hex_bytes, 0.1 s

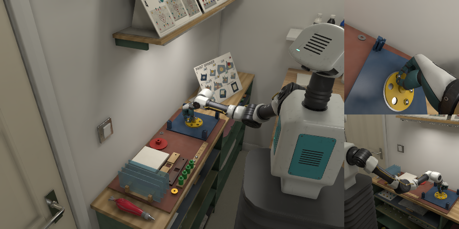R 87 923 1386, 0 100 0, -75 0 66, 4, tips 14 33 125, 16 59 126, 7 44 68, -10 41 60, -21 40 55. Base. Camera 970, -1 54 84, 100 1 0

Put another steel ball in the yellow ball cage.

800800800800800800FFF80E7EC80D80181280F800800800800800800800800800800800800
